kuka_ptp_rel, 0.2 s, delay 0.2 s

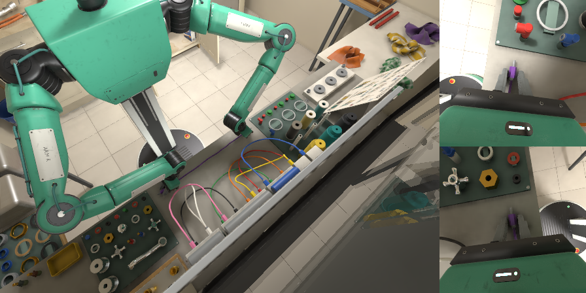R joints 68 24 -114 106 -119 96 5, 407 -161 15, -1 -50 -87, -100 1 0, 24. L joints 71 49 -119 113 -130 87 -11, 415 350 16, 1 50 -87, 100 -1 0, 24. Torso joints 786. Base. Camera 756 -107 923, -35 28 -89, 63 78 0

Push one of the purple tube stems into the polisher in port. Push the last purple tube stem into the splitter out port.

R: GRIP(0.0)
L: PTP_REL {A1 -0.01, A2 0.00, A3 0.00, A4 -0.06, A5 -0.01, A6 -0.05, A7 -0.04}
L: GRIP(0.0)
